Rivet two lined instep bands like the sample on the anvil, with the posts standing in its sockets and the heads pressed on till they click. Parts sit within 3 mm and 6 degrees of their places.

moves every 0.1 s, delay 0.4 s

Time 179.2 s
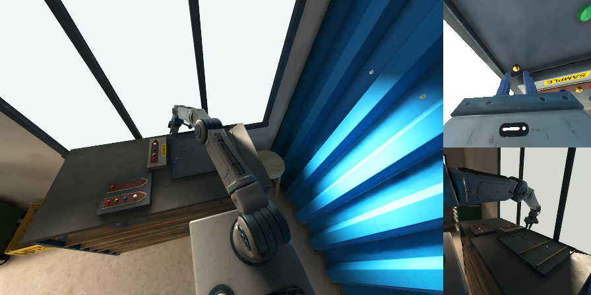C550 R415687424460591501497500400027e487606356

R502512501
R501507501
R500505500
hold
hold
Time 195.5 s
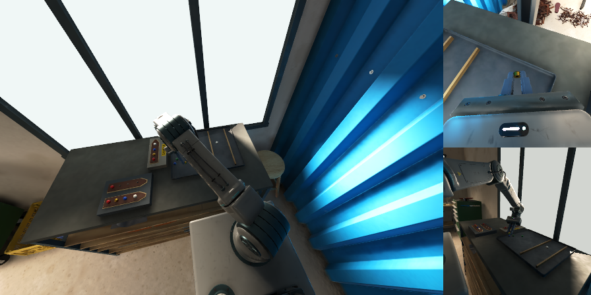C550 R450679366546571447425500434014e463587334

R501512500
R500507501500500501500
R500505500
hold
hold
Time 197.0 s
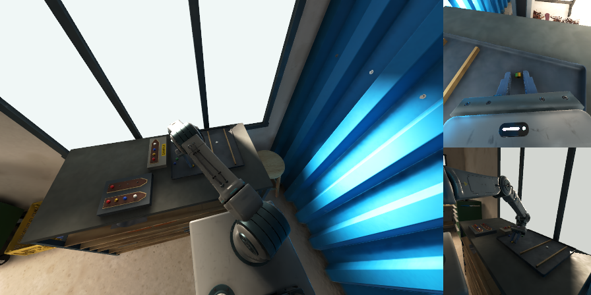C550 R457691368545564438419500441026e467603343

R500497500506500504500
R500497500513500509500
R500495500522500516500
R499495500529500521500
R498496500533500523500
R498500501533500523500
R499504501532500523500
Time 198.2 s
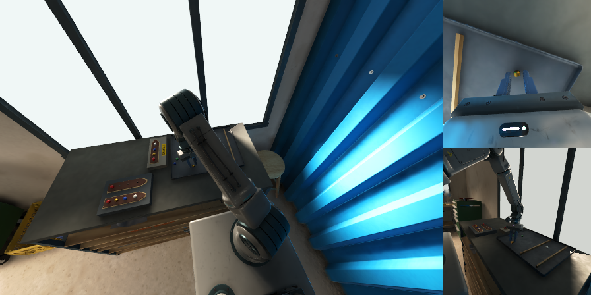C550 R456690368505599491419499441026e476560327

R498500501512500509500
hold
R499501500
hold
hold
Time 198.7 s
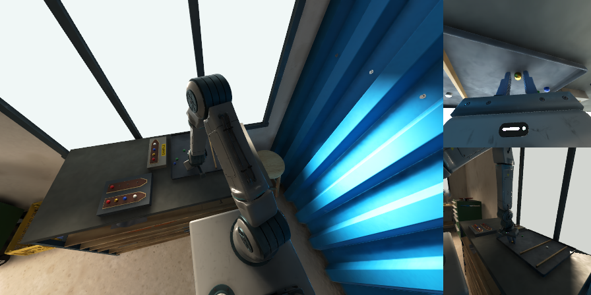C550 R457692368476591534419500441026e493555334

R500500501500500500474
hold
hold
hold
hold
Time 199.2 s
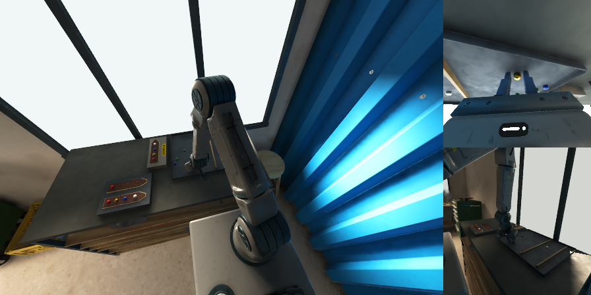C550 R456692368471587540419500441026e495556336

hold
R501499500
hold
R500498500497500498500
R500497500494500495500
R500496500490500492500
R500497499486500490500
R499496500485500490500
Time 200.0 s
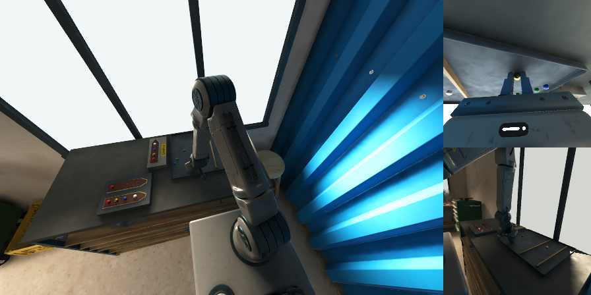C550 R457692368471587540419500441015e495556336

R499495500485500490500
R500495500485500489500
R500496499485500489500
R500499499485500489500e475515494
R501502499485500489500
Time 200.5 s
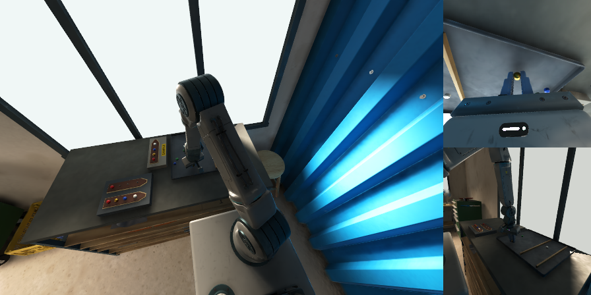C550 R456690368485597520419500441015e487553328

R500503499484500489500
R501504499484500489500
R501504500485500489500
R501505500485500489500
R501504500485500489500
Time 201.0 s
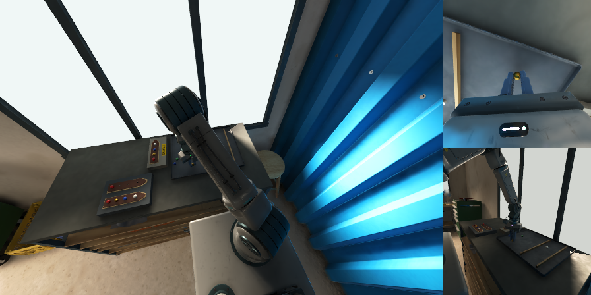C550 R456689368504600494419500441015e474558324

R501503500486500490500
R501502499489500492500
R500502499492500494500
hold
R500501500498500499500
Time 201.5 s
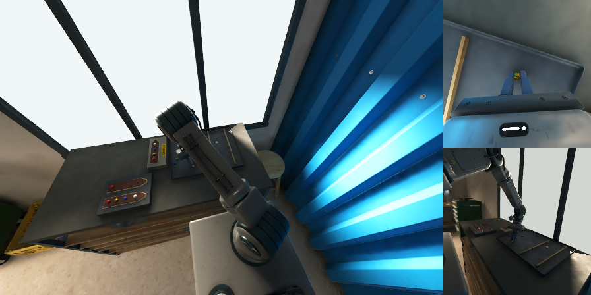C550 R457691368523592468419500441015e468573330

hold
hold
hold
hold
R500500500500500500513
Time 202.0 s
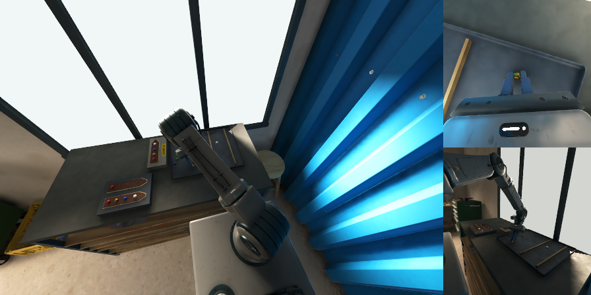C550 R457692368530586459419500441015e466581334

hold
hold
hold
hold
hold
R500499500
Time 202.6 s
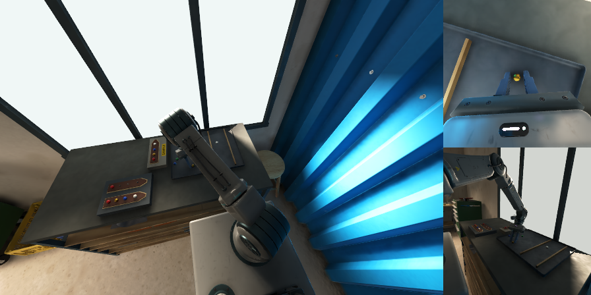C550 R457692368530586459419500441028e466581334

R500499500501500501500
R500497500503500503500
R500496500507500505500
R500496501511500507500
R499498503514500509500
R499501503515500511500
R499503502515500511500
R500503501515500511500
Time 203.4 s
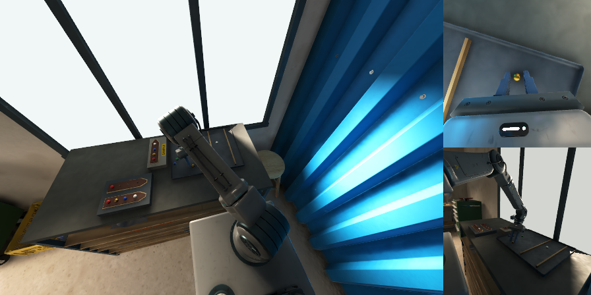C550 R457691368527589463419500441028e467577332

R500503501514500511500
R500503500512500509500
R500502500508500505500
R500501500504500502500
R500500500
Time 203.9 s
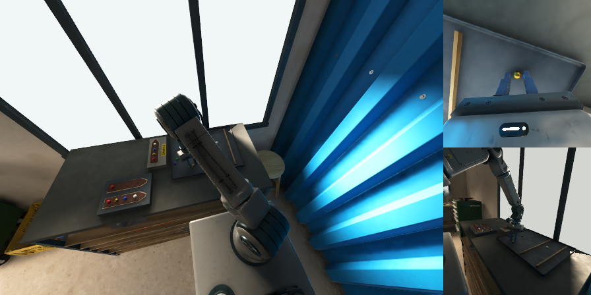C550 R456692369511598485419500441028e471564327

hold
hold
hold
R500500500500500500473
hold
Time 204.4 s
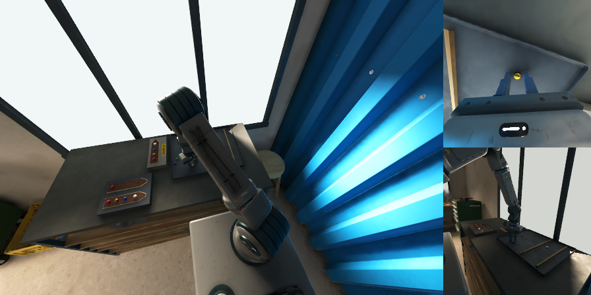C550 R456693369500600500419500441028e475560326

hold
hold
hold
R500500501
hold
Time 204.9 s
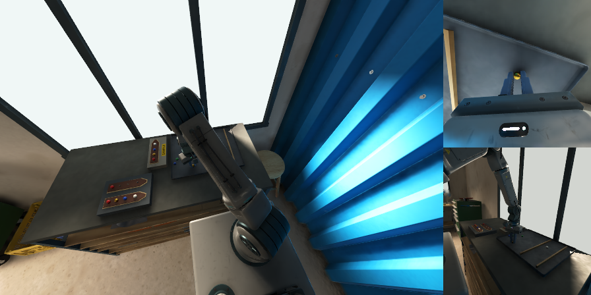C550 R456693369500600500419500441015e475560326

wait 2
R501494500
R499486499
R494475497
R485469494
R472469489e492486473
R459474484e484492472
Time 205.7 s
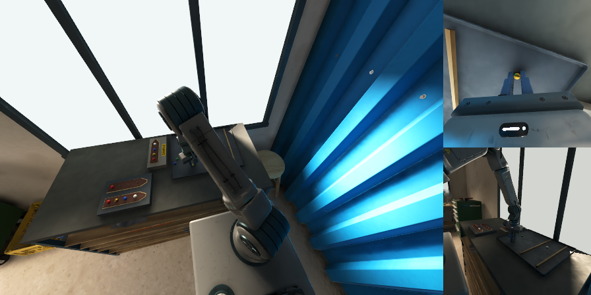C550 R456691369500600500419500441015e475559325

R450484480e479500475
R447493479e477507479
R447500479500501500500e476513482
R447500479e477514483
R447500479e477516484
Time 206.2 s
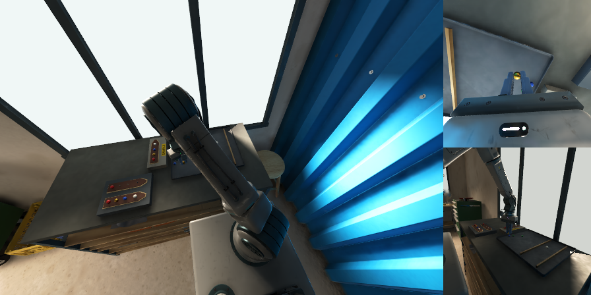C550 R446678365500600499419500441015e472553315

R447500479e478518485
R447500480e478520486
R447500480e479521486
R447500479500501501500
R446500478
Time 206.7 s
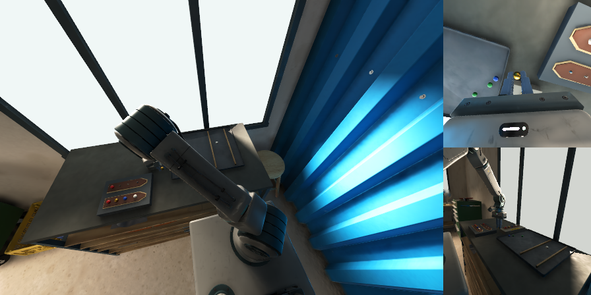C550 R418677354501600500419501442015e460559305

R447500479
R448501480
R452503481
R457506483
R468508487
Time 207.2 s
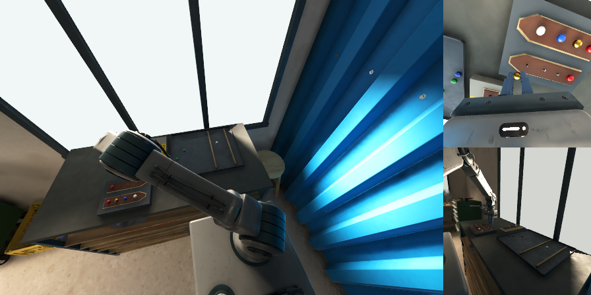C550 R388676342501600500418500442015e449570298

R478510492
R489508497
R496506499
R500503500
hold
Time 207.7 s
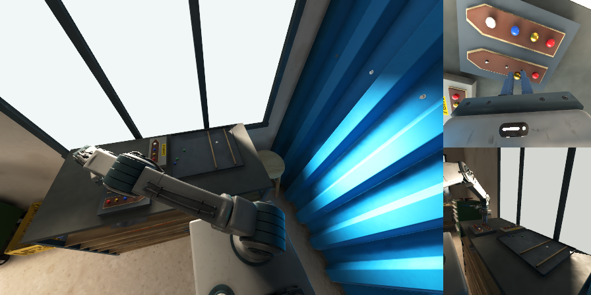C550 R367679333501600500418500442015e441589296

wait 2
R501502501
R500505500
R500509499
R500510499
R501511500
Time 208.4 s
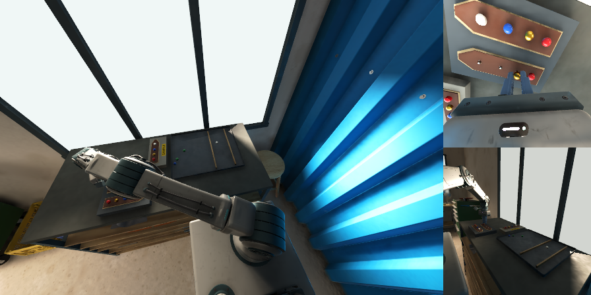C550 R365682332500600500418500442015e440593296

R501514500
R500513500
hold
R500504500
R500500500
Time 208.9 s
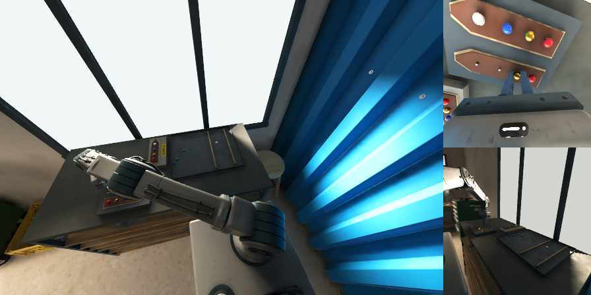C550 R365684332500600500418500442015e439595296

hold
hold
R501500500500500500510
R500500500500500500509
R500498500
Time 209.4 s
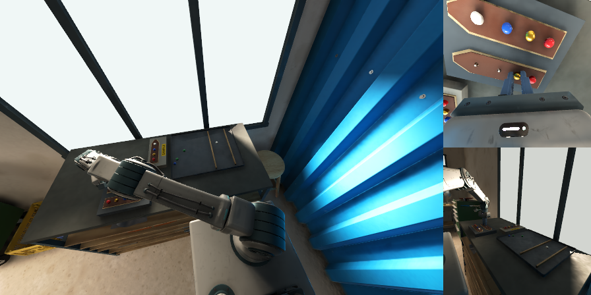C550 R365685332500600500418500442015e439595296

R500493500
R502487502
R510483507500497500500
R521482514500493500500
R532485520500487500500e512466505
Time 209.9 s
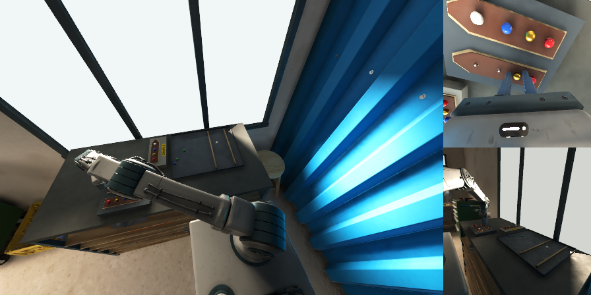C550 R365685332500600500418500442024e439595296

R540491524500484500500
R544496527500482500500
R545498529500482500500
R544500528500482499500
R544500528500482499500
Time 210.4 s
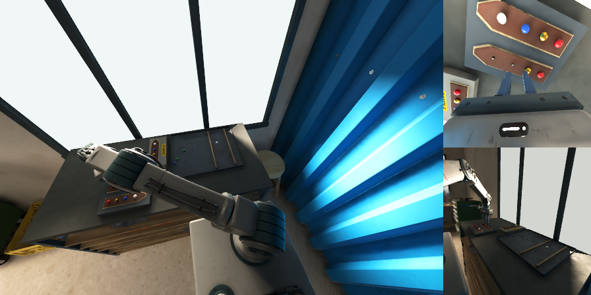C550 R373678337500600500424500435024e443584297

R543500527500481500500
R544499527500481500500
R544500528500482500500
R544501528500482500500e521489520
R544506528500482500500
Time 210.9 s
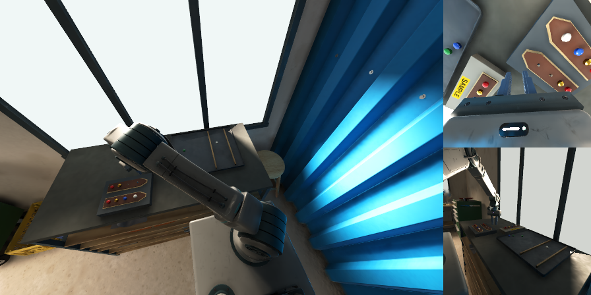C550 R393677350500600500446500416024e453570306

R541512525500482500500
R533520521500485500500
R523526515500489499500
R512526507
R504522502
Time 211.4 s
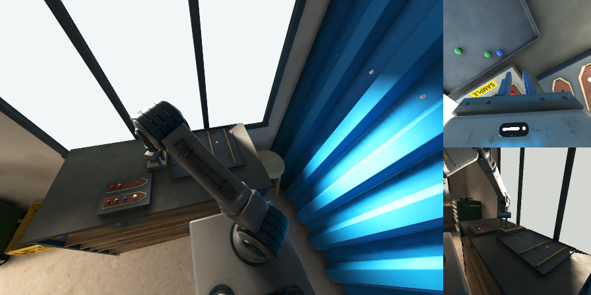C550 R417677366500600500479500402024e464563317

R501516500
R500512500
R499507500
R500504500
R501502501
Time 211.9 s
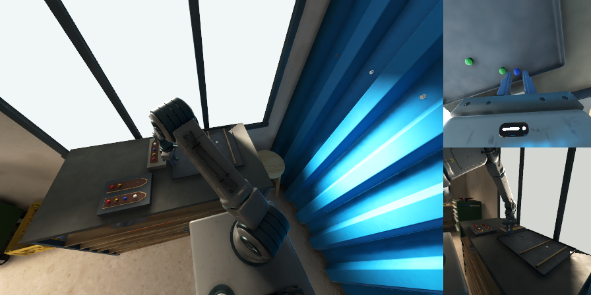C550 R428689373500600500496500400024e468568326

hold
hold
hold
R500499499500500500477
hold
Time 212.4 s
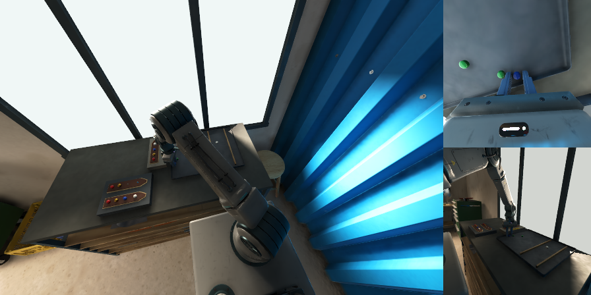C550 R428693373501600500495500400024e467570327

R500500500
hold
hold
hold
R500494500
R499486499
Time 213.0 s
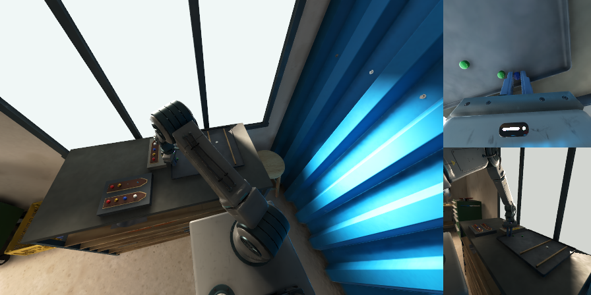C550 R428693373501600500495500400015e467570327

R496477497
R490471493
R479470485
R470473478
R463482473
R460491471
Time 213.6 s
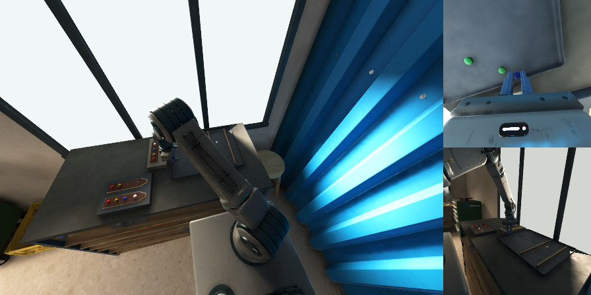C550 R427686372500600500495500400015e468567325

R458498470
R458500470e479511480
R458500470e479513481
R458500470e480515482
R459501472e481517484
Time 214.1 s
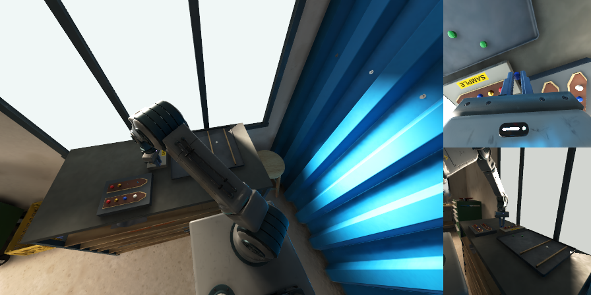C550 R412677361501600500495500400015e463563316

R460501472e481519484
R463503473
R467506476
R475509483
R484510489
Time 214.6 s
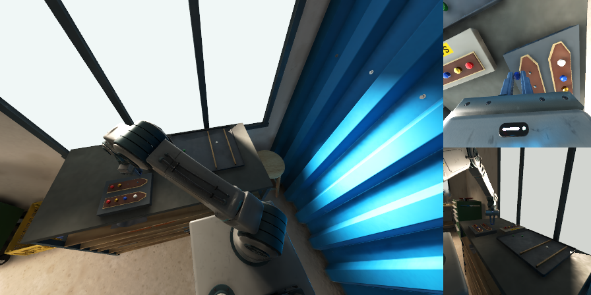C550 R390677346501600500495500400015e453571306

R493509495
R498506498
R500503500
hold
hold
